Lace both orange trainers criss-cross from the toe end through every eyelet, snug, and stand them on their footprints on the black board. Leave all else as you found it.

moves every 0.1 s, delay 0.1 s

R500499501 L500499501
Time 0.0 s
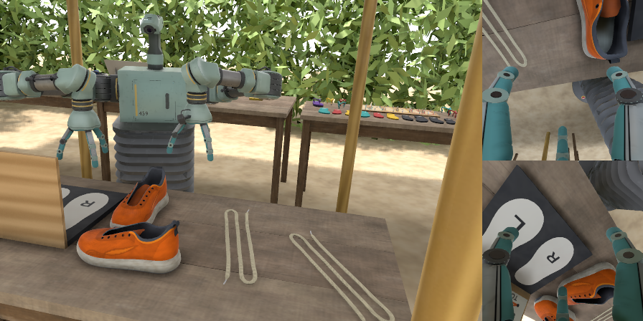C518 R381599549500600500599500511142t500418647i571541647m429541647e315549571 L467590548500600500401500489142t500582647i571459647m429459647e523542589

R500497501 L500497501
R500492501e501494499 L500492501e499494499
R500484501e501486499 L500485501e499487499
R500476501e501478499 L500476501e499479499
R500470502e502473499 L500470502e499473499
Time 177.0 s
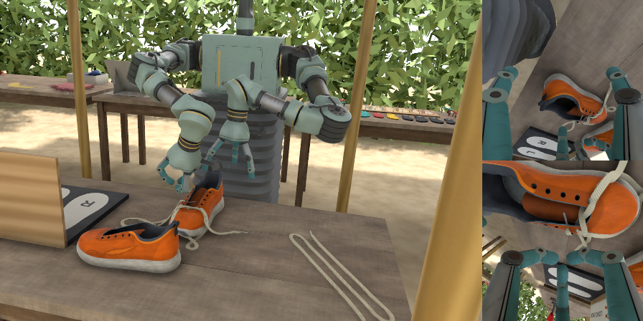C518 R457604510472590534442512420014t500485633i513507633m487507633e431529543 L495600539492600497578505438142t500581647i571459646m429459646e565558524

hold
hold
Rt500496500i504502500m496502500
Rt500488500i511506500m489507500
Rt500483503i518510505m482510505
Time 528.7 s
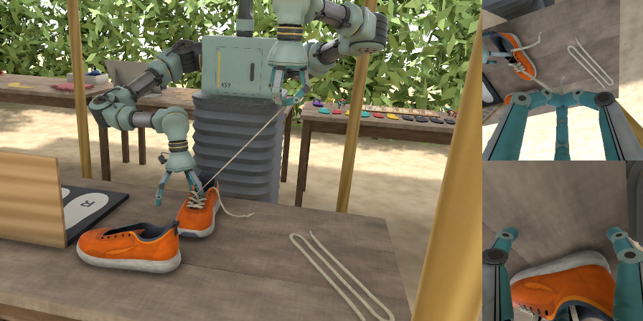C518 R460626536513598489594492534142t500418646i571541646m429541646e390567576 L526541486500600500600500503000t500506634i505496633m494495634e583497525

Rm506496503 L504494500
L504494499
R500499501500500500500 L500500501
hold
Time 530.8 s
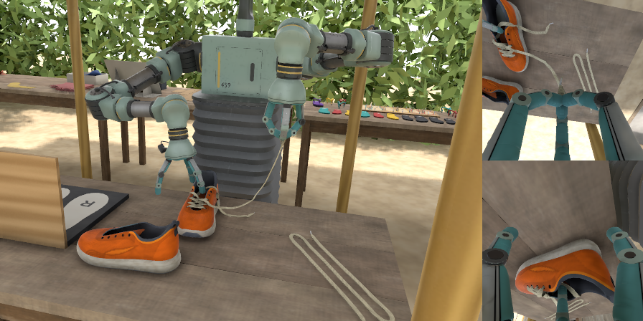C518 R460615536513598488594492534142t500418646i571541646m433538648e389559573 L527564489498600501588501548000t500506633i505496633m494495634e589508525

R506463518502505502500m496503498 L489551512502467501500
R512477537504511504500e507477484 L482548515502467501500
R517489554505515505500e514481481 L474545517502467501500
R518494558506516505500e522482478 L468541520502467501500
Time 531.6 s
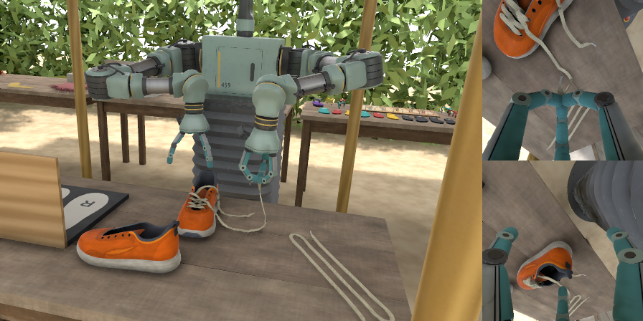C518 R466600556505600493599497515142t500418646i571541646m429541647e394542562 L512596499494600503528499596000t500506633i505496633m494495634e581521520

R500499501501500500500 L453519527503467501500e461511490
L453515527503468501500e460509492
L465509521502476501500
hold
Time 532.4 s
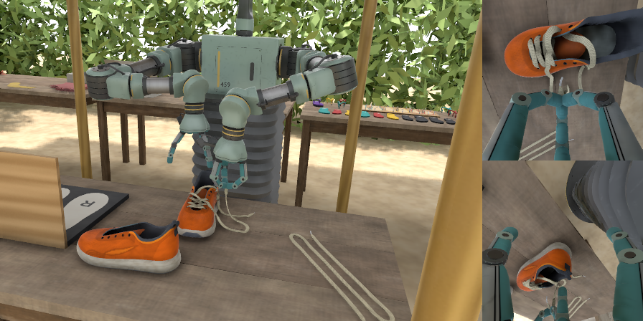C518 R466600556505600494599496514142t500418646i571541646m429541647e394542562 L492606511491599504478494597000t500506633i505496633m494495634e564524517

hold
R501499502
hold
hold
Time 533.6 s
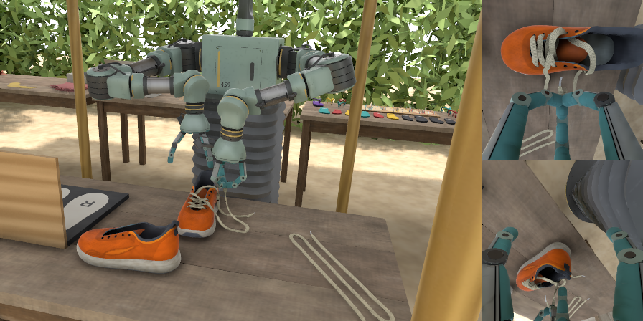C518 R467600556505600494599496514142t500418646i571541646m429541647e394542561 L491606512492599509461489591000t500506633i505496633m494495634e562523517

L493503508506481496500
L492504508506483497500
L494503506504488497500
hold
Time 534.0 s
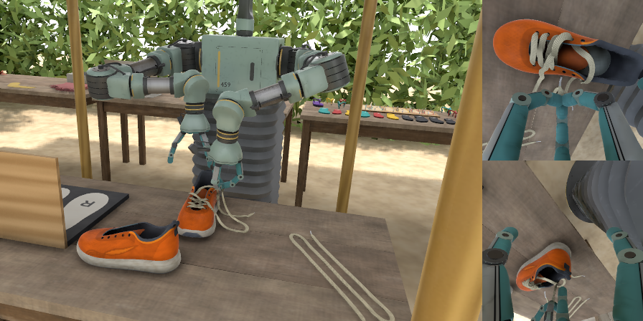C518 R467600556505600494599496514142t500418646i571541646m429541647e394542561 L489607515493599514442485580000t500506633i505496633m494495634e558522517

hold
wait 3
L500499502
L499500503
L499500504
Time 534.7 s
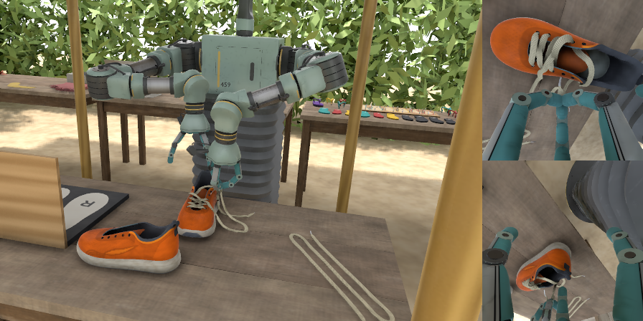C518 R467600556505600494599496514142t500418646i571541646m429541647e394542561 L488608515494599515439485578000t500506633i505496633m494495634e557522517

L499501504
L499501503
L498502503
L498502502
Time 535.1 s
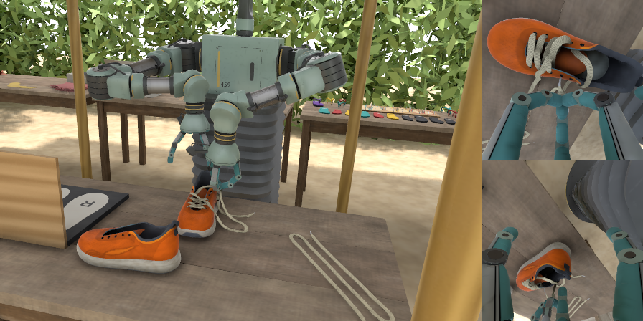C518 R467600556505600494599496514142t500418646i571541646m429541647e394542561 L488608516494599515439485578000t500506633i505496633m494495634e556523516

L498502502
L498502502
L498502502
hold
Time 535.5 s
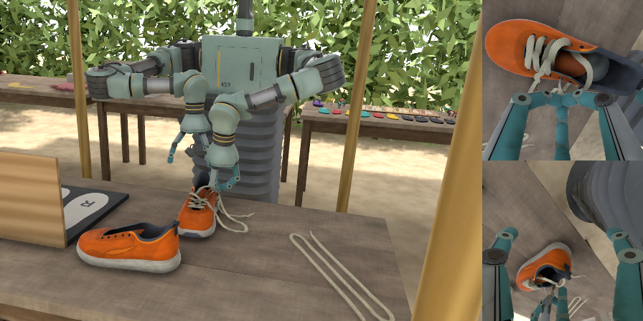C518 R467600556505600494599496514142t500418646i571541646m429541647e394542561 L487610517494599515439485578000t500506633i505496633m494495634e555524516

hold
L500500501
hold
hold
hold
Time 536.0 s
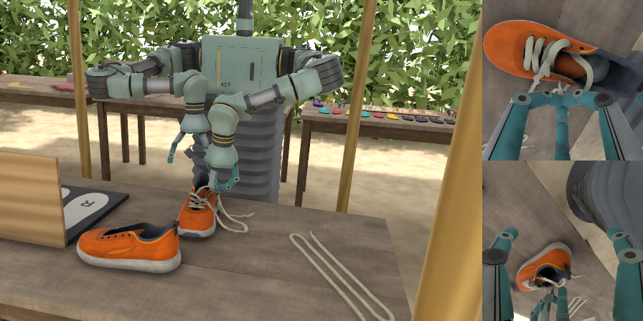C518 R467600556505600494599496514142t500418646i571541646m429541647e394542561 L487610517494599515439485578000t500506633i505496633m494495634e555524516

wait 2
R498504487500501500500 L501499501501500501500
R494510473499501499500 L501499501502500502500
R491515461499502499500 L501499500503500502500i494505495
R490518460 L500500500503500502500
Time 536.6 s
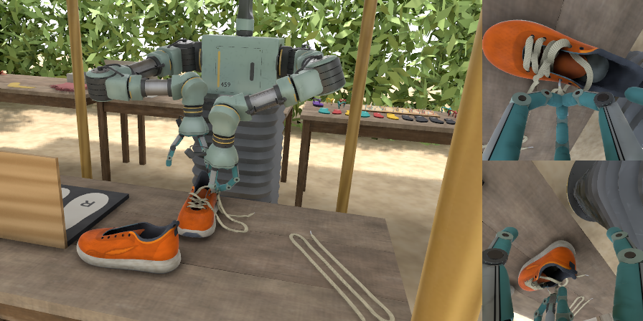C518 R465603551505600494599496514142t500418646i571541646m429541647e394544562 L487610517493598516439483577000t500506633i505496633m494495634e555525516

R493523472e499525509 L500500500504500503500
R497527486 L500500500505500504500
R500526497 L501500500506500504500
R501520501 L501501500507501505500
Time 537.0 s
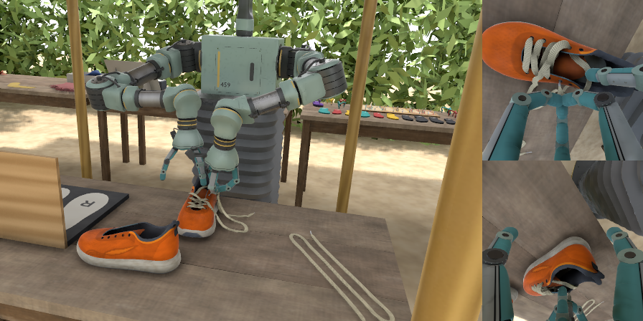C518 R463611542505600494599495513142t500418646i571541646m429541647e393551565 L486611516490597521440477576000t500506633i505496633m494495634e557527516

R501516502 L501501500508501505500
R500514501 L501501499508501505500
R500514501 L501501499508501505500
R500513501 L500501499509501505500
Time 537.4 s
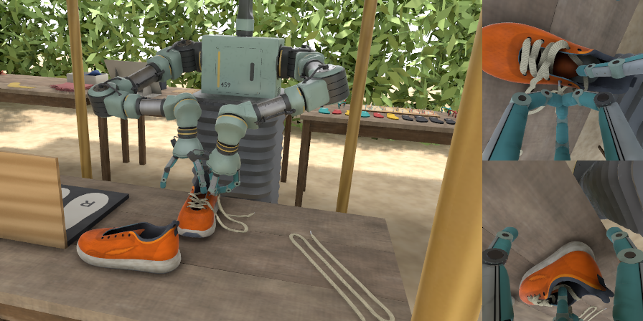C518 R463617542505600493599496513142t500418646i571541646m429541647e393557567 L486611516485594530442467574000t500506633i505496633m494495634e559531517

R501511501 L500502500510501506500
R501508501 L499503500511501507500
R501505500 L499504500512501508500
L498504501511501507500
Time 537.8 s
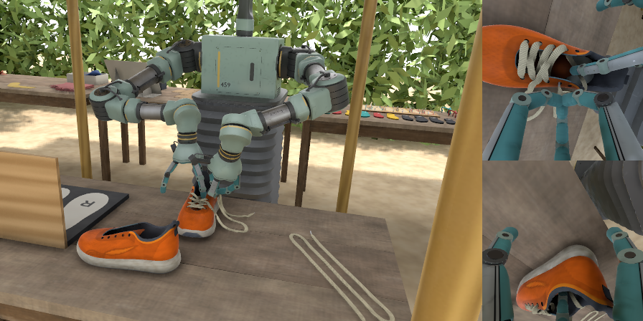C518 R463621542505600493599495513142t500418646i571541646m429541647e394560569 L486612516479588542446454570000t500506633i505496633m494495634e560536517

L497504501508501505500
R500499501 L496502501
hold
hold
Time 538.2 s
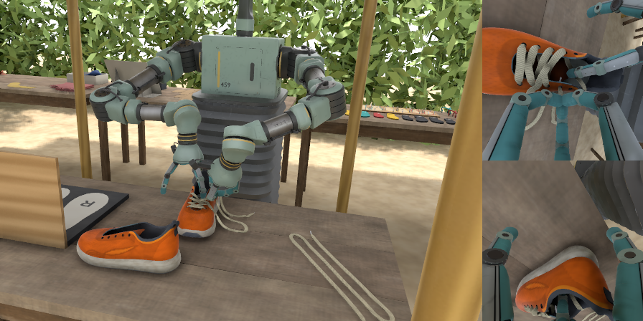C518 R463621542506600493599495513142t500418646i571541646m429541647e394560569 L485614516475583550449445566000t500506633i505496633m494495634e559541518

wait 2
L499500501
L497500501
L496501501
L496501502
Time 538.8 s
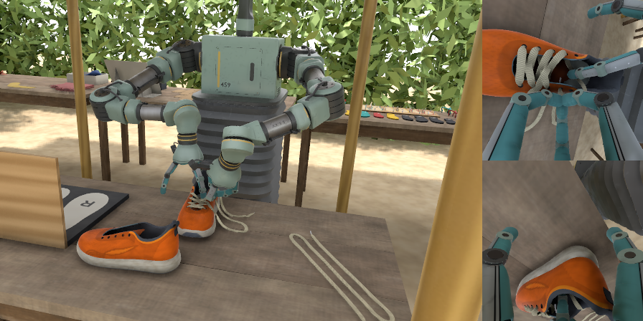C518 R463621542505600493599495513142t500418646i571541646m429541647e394560569 L484614516475583550449445566000t500506633i505496633m494495634e558542518

hold
hold
R500494501
R500489501
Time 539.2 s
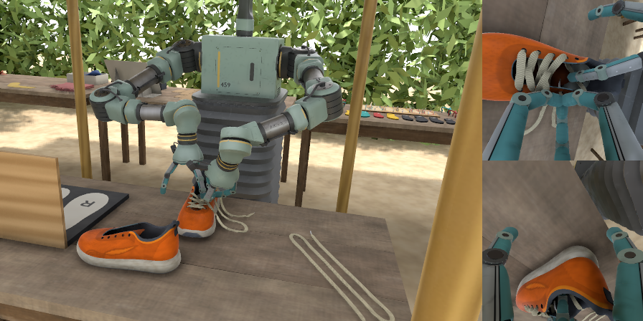C518 R463621542506600493599495513142t500418646i571541646m429541647e394560569 L483615516475583550449445566000t500506633i505496633m494495634e557542518

R500485501
R501484501
R501484501
R501483501
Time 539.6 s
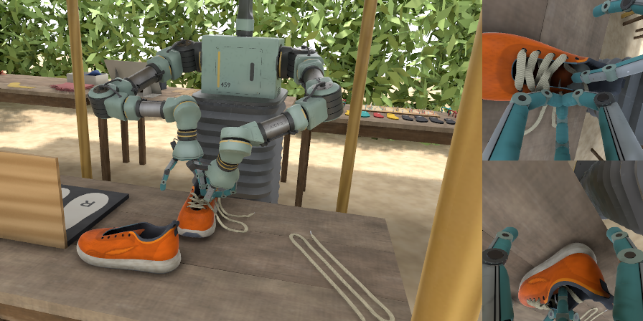C518 R463617542505600493599496513142t500418646i571541646m429541646e393557568 L483615516475583550449445566000t500506633i505496633m494495634e557542518

R501483501m501499500
R500482501
R500478501m501500500e498488496
R501474503
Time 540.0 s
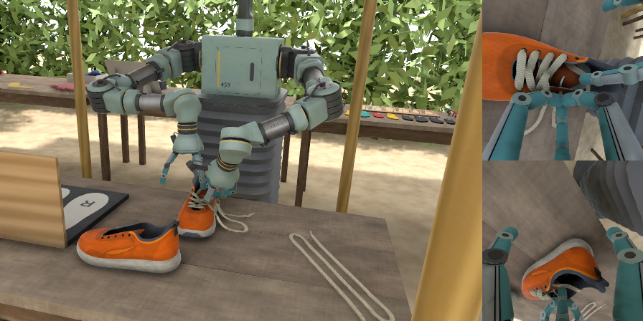C518 R463612542505600493599496513142t500418646i571541646m429540646e393553566 L483615516475583550449445566000t500506633i505496633m494495634e557542518

R503474514500499500500
R506478527500497500500
R508481537500496500500
R508484539500496500500
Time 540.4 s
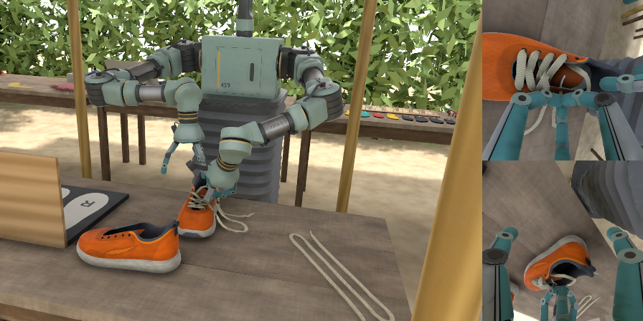C518 R464604545506600493599495514142t500418646i571541646m429541647e392547564 L483615516475583550449445566000t500506633i505496633m494495634e557542518

R506488528500497500500
hold
R501497505
hold
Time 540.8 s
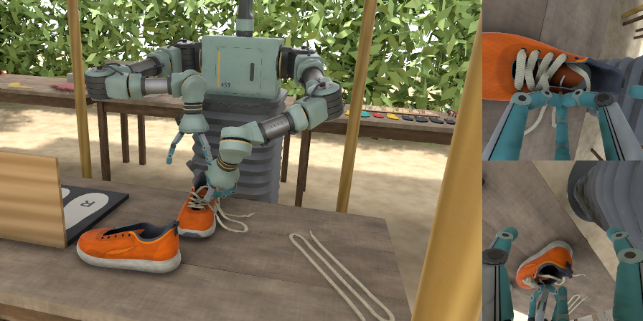C518 R466600555506600493598496518142t500418646i571541646m429541647e393543562 L483614516475583550449445566000t500506633i505496633m494495634e557542518

hold
L501498501t500496496i495504495m506505494
L502497501t500501498i500501497m501502496
L502497500t500507499i506498499m495498498
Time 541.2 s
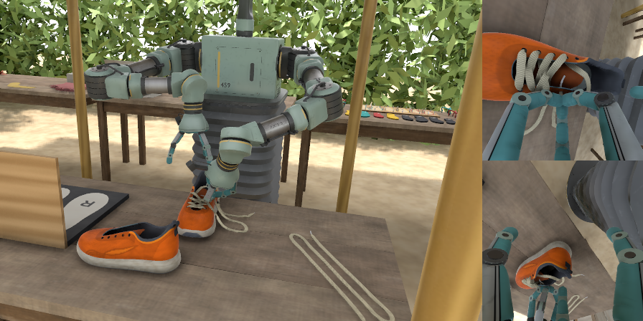C518 R466600555506600493598495518142t500418646i571541646m429541647e393543562 L483615516475583550449445566000t500507633i505496633m494496634e557542518

Lt500508500i508496500m494497499
Lt500507500i507497500m494496500
L501497501m497498500
L502495499t500501500
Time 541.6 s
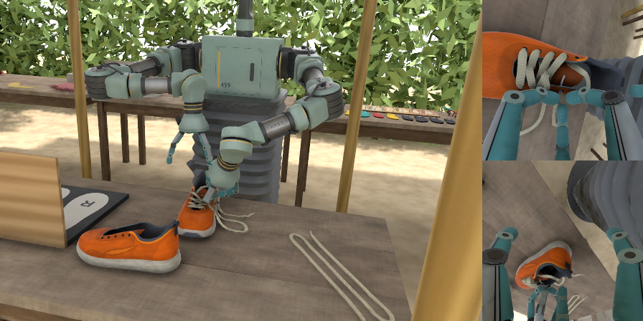C518 R466600555506600493598495518142t500418646i571541646m429541647e393543562 L483614516475583550449445566013t500515632i512493632m488493632e558542518

L504492498
L505490496
L506488496i499500500
L506482497
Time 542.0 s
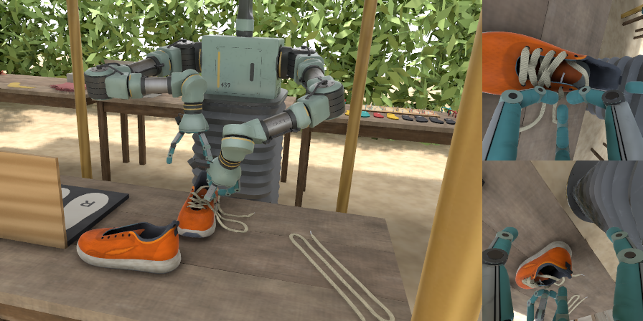C518 R466600555506600493598495518142t500418646i571541646m429541647e393543562 L485612515475583549449445566014t500515633i514492632m487493632e558541518

L505475498
L504470499
L504470499
L503479500
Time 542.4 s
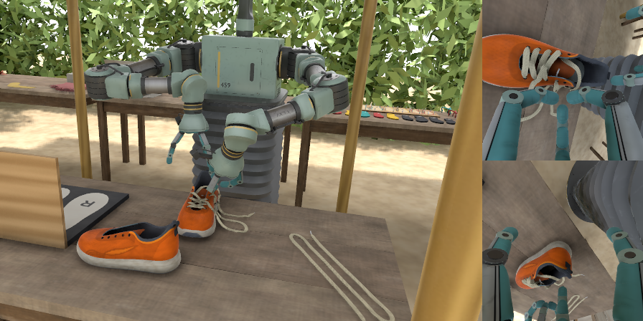C518 R466600555506600493598495518142t500418646i571541646m429541647e393543562 L486604514475583549449445566014t500515633i513492632m487493632e561536517

L501488500
hold
hold
hold
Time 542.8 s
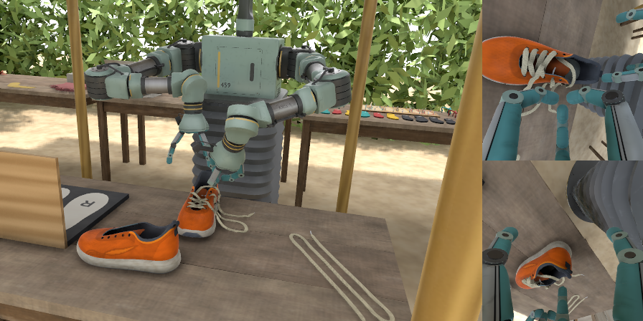C518 R466600555506600493598495518142t500418646i571541646m429541647e393543562 L486600513475583550449445566014t500515633i513492632m487493632e561533517

Lt500504500i504498500m496498500
Lt500512501i511494500m489494500
Lt500518503i518490505m482490505
Lt500519510i519490513m481489513
Lt500523512i522487513m478487513
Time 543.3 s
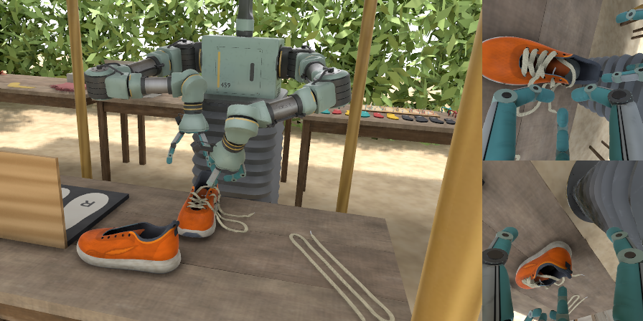C518 R466600555506600493598495518142t500418646i571541646m429541647e393543562 L486600513475583550449445566036t500527634i522487633m478487633e561533517

Lt500524509i523487508m477487508
Lt500527504i525486503m475486503
Lt500529501i524486500m475486500
Lt500524500i521488500m479488500
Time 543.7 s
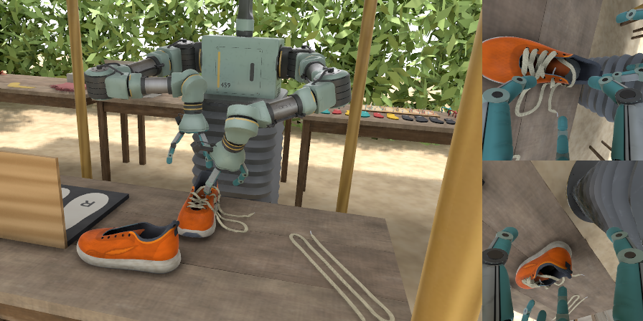C518 R466600555506600493598495518142t500418646i571541646m429541647e393543562 L486600513475583550449445566099t500557647i550471647m450471647e561533517

hold
R499499500 L502498502499501500500t500506500i505497500m495497500
R484499491500501498500 L510497507493511502500t500503499
R467499479501502496500 L519496513486524504500
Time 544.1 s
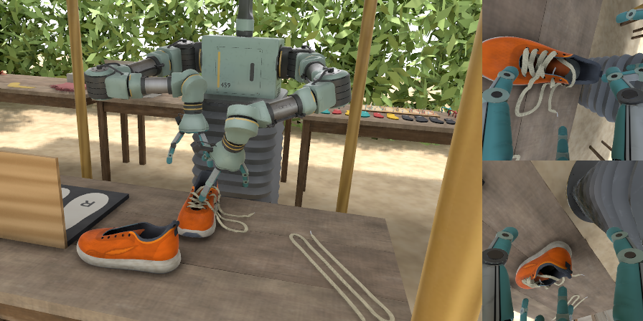C518 R466600555506600493598495518142t500418646i571541646m429541647e393543562 L486600513475583550449445566142t500581647i571459647m428459647e561533517

R453500467501503495500e457511543 L525494520480535505500t500500499
R450500460501503494500e463510541 L524493525479540504500t500499500
R456500454501503494500e477510529 L517494530480542503500
R465499448501503494500 L507495534482543501500
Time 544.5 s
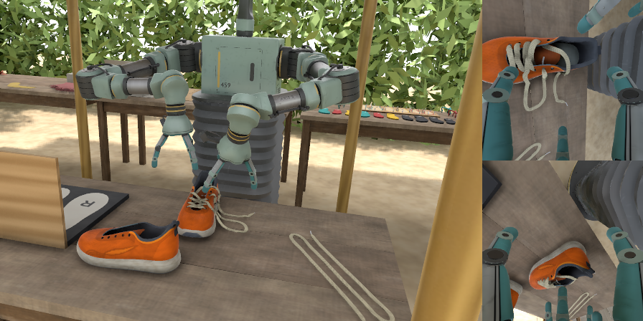C518 R453600546511599494598490515142t500418646i571541646m429541647e381545574 L494599518485591539478458588142t500582646i571459647m429459647e568530518

R479499442500503495500 L495497534484544499500
R492500438500503495500 L485498533486544498500
R508500439500503495500 L477499529488545496500
R521500441501503494500 L473499527489545494500
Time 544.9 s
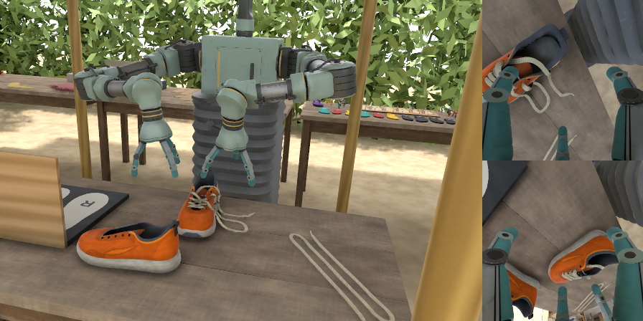C518 R443601528517598495598483511142t500418646i571541646m429541647e380547576 L494599529501597524526477594142t500582646i571459647m429459647e563527517

R533498445501503494500 L470499525491545492500
R540498449501503494500 L469500524493544491500
R546499453500504495500 L468500522495544489500e431500510
R547500458500504495500 L469502520496542488500
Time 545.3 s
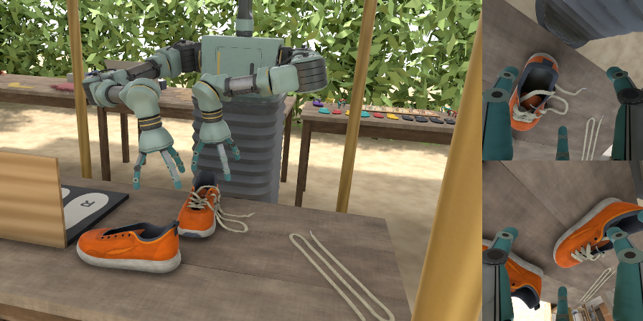C518 R451601508524597496597476507142t500418646i571541646m429541647e393548564 L485599537517598507569483570142t500582646i571459647m429459647e542524517

R537507473500503496500 L478509514498531491500
R522516489 L489517507499517495500
R510524503 L499524501
R506526507 L502526500
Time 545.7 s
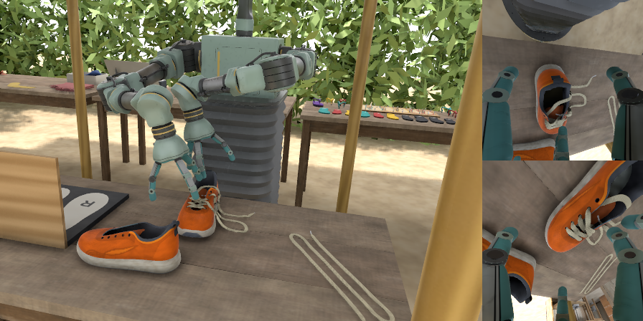C518 R464603496529596496596471504142t500418646i571541646m429541647e406550556 L477602541529596495589475539142t500582646i571459647m429459647e524526522

R504521506 L503522500
R503516504 L503516500
R502511502 L502511500
R502509502 L502509501
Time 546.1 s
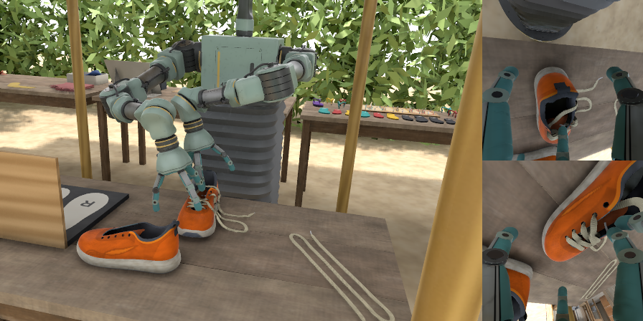C518 R465611498529596496596471504142t500418646i571541646m429541647e407556558 L478610541529596494589475538142t500582646i571459647m429459647e524532522

R502508501 L502509501
R502508500 L502508501e501512501
R501506499 L502506500e502513501
R501504497 L502504501e503508500
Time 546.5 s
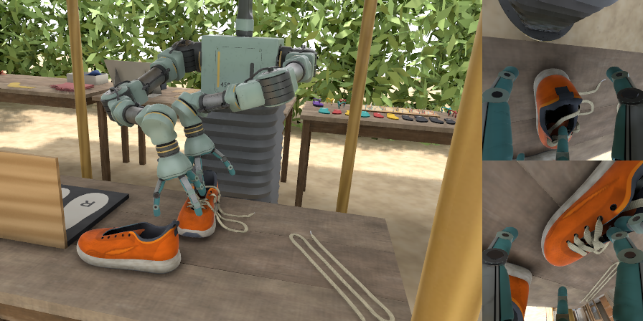C518 R465615498529596496596471504142t500418646i571541646m429541647e407558558 L478613541529596494589475538142t500582646i571459647m429459647e524535522

R501502496 L502502501e502506500
R501502496 L502502501
R502503497 L502503501
R503504499 L503505501
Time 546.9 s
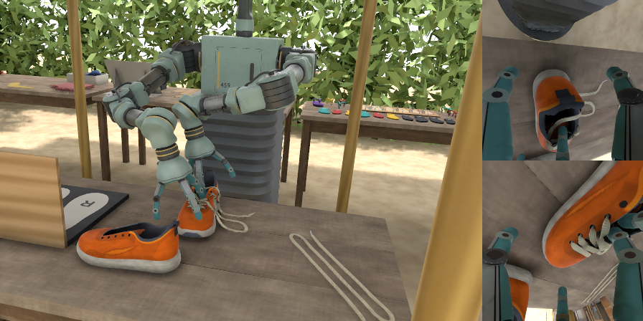C518 R465617497529596496596471504142t500418646i571541646m429541647e409559558 L478615541529596494589475538142t500582646i571459647m429459647e524537522

R504506500 L504506501
R503506501 L504507500m501500500
R503504501
Lm501500499
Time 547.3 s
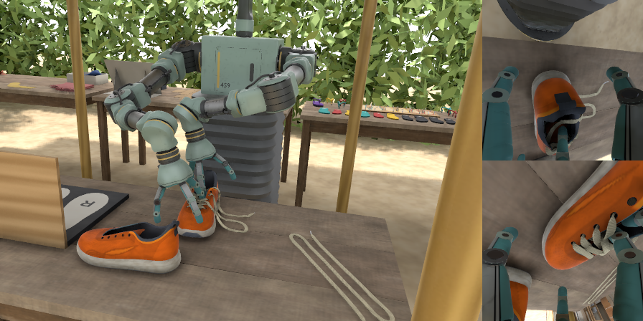C518 R466619496529596496596471504142t500418646i571541646m429541647e410560557 L479617541529596494589476538142t500582646i571459647m429459647e525539522

hold
hold
Lm500501500
hold
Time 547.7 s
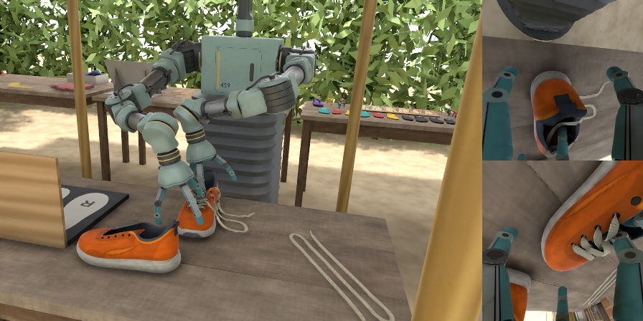C518 R467619496529596496596471504142t500418646i571541646m429541647e411560557 L479618541529596494589476538142t500582646i571459647m429459646e525540522

L501499499m500501501
R501498502 L501499498
R501498503 L501499496m500501501
R502498504 L501499495
R502499505 L501499495
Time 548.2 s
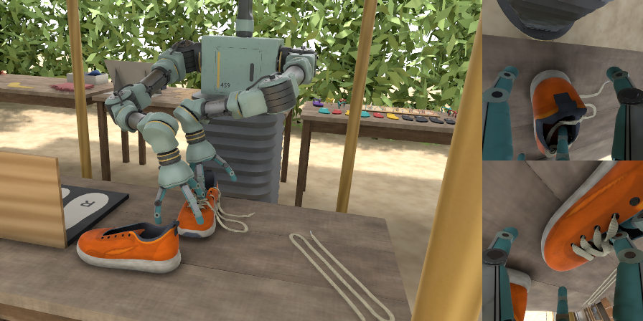C518 R467619496529596496596471504142t500418646i571541646m429541647e410560557 L479618540529596494589476538142t500582646i571459647m429460647e526540522

R502499505 L501499495
R501499505 Lm499499500
L501499498
R501497503500500501500i503501499 L501497499m496497499
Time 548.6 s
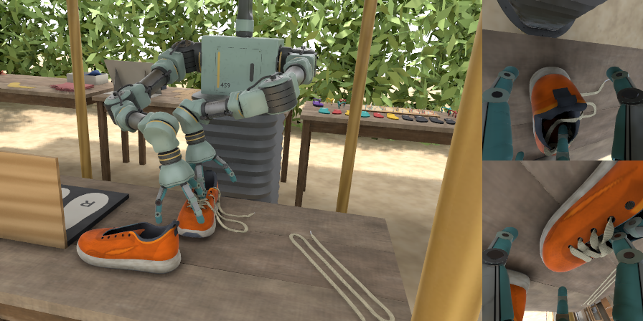C518 R467619497529596496596471504142t500418646i569540647m429541647e410560558 L479618538529596494589475538142t500582646i571459647m432461648e526540522

R500494502500499502500i504501499 L500496500500500502500m495497498
R499493502500499503500i505501498 L499495501500500503500
R499493502500499504500i506501498 L499495501500500504500m494496496
R498494502501500505500i507501497 L498495501501500505500m493495496
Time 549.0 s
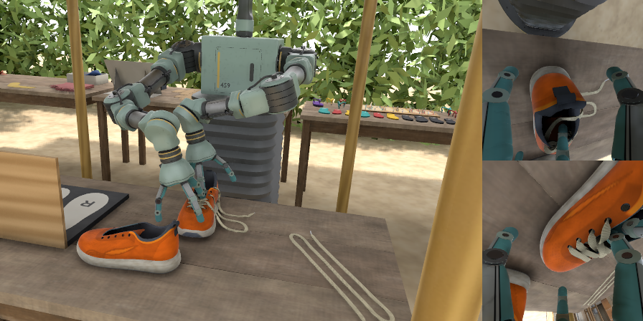C518 R467618498528596496596473504142t500418646i567540648m429541647e409559558 L479617538527596495589477538142t500581646i571459647m432461649e527539522

R498495503501500505500i508502497 L497495501501500505500
R498495503501500505500i509502497 L497496501501500505500m493495496
R498495503500500505500 L497496501500500505500m493494496
R498494503500499506500i510502496 L497495501500500506500
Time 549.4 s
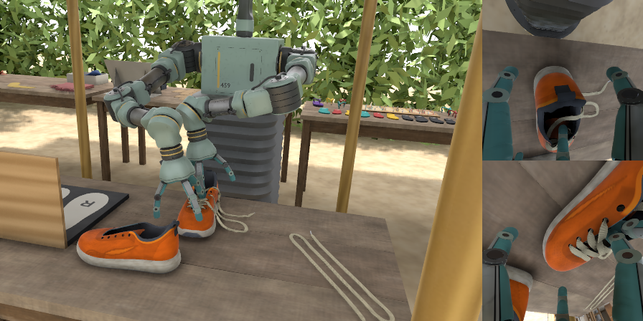C518 R465617498522597497597478503142t500418646i568540648m429541647e410557556 L478616539522597496590481538142t500581646i571459647m431461648e529540521

R498493503501499507500 L497494501500501507500m492493496
R498492504501499508500i510503495 L498493501500501508500m492493495
R498491503501500507500i511503495 L498493500500500508500m491493495
R499490503501500506500 L499491500500500506500
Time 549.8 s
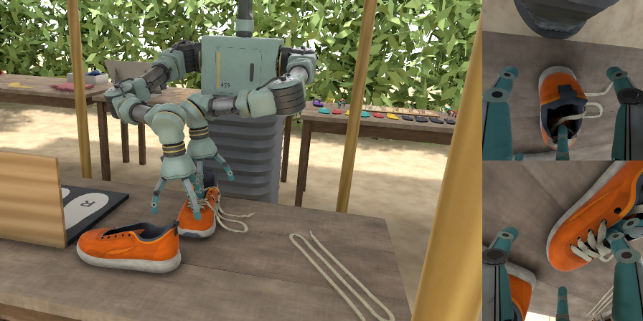C518 R464615498515599498599485503142t500418646i568540648m429541647e411554555 L477615539515599497592487538142t500581646i571459647m431460648e533540520

R500488503i511504495 L499489500500500504500m490493495
R500486504i512504495 L499486500
R501486504500499501500 L499485500m490494494
R501485504i513505494 L499485499500500501500m490494494e502494499
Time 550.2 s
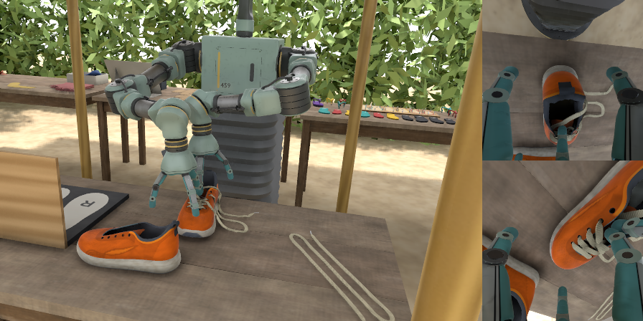C518 R463612498510600498599490503142t500418646i569540648m429541647e412551553 L476612540510599497592492538142t500581646i571459647m431459647e535539520

R501485503 L499485499m489494494e502495499
R499483504 L498483500m488493494
R498481505i513505493 L497481501m488493494
R496479506i514505493 L495478501m488493494
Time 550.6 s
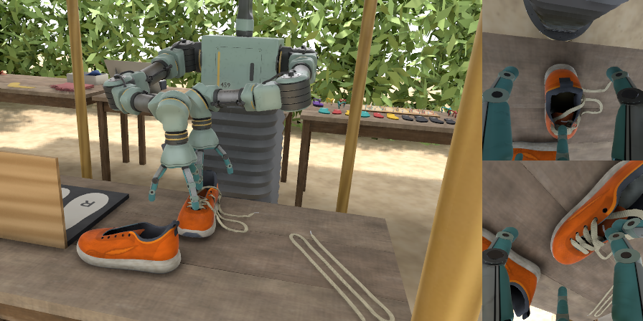C518 R463607499509600498600491503142t500418646i569540648m429541647e411547553 L476607540509600498592492538142t500581646i571459647m431460647e536537519

R496478506 L494477501m488493494
R497484505501499500500i515505492 L495483501
Ri515505492 Lm487492493
Ri515506492
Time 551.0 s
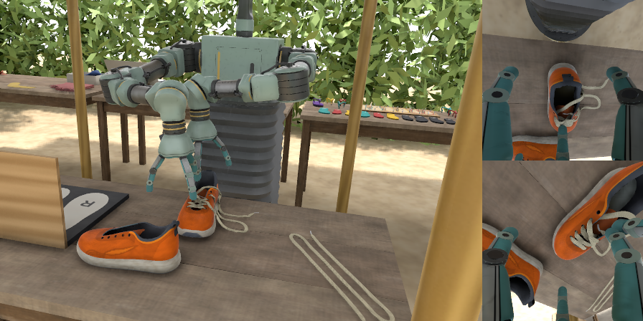C518 R461601500509600498600491503142t500418646i569540648m429541647e408543553 L474601541509600498592492538142t500581646i571459647m430460647e534531519

Ri516506492
hold
L501499498m488492493
R505505500500499495500i516506491 L503503498498500496500
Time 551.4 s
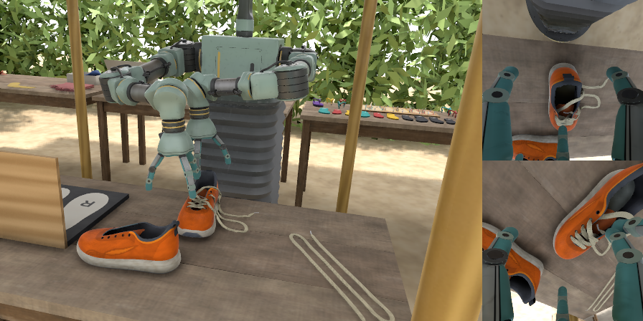C518 R461600499509600498600491503142t500418646i570540647m429541647e408543553 L474600541509600498592492538142t500581646i571459647m430460647e533530519

R507512495500499489500i516506491 L507508497497500490500m487492492
R509518490499499484500i517507491 L509513497497500485500
R509519488499499483500 L508514497497501484500
R506514492499499487500i513505493 L506510498497501488500
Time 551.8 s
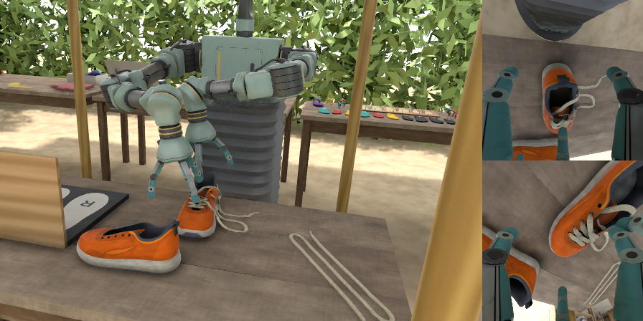C518 R463604497520598497598480504142t500418646i574542645m429541647e408547554 L476603541520598496591483538142t500582646i571459647m427458645e529529520

R504507496i510504494 Lm492493495
R503501500i508504495
Ri506503497 Lm495495496
Ri504502498 Lm496496497
